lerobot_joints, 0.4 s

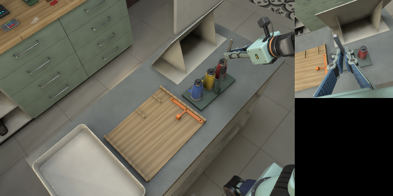R joints -8 7 -66 124 68 46 -101, 435 -296 290, 71 -3 -71, -4 -100 0, 7. Torso joints 398. Base. Camera 176 304 968, 44 -31 -84, -69 -71 -9
{"j1.pos": -7.6, "j2.pos": 7.4, "j3.pos": -65.5, "j4.pos": 123.7, "j5.pos": 68.1, "j6.pos": 45.6, "j7.pos": -101.3, "grip.pos": 5, "t1.pos": 398.4, "forward.pos": 0.0, "left.pos": 0.0, "turn_left.pos": 0.0}

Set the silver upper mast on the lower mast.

{"j1.pos": -5.5, "j2.pos": 10.8, "j3.pos": -64.6, "j4.pos": 125.1, "j5.pos": 73.4, "j6.pos": 47.0, "j7.pos": -106.5, "grip.pos": 0, "t1.pos": 398.2, "forward.pos": -0.1, "left.pos": 0.0, "turn_left.pos": 0.0}
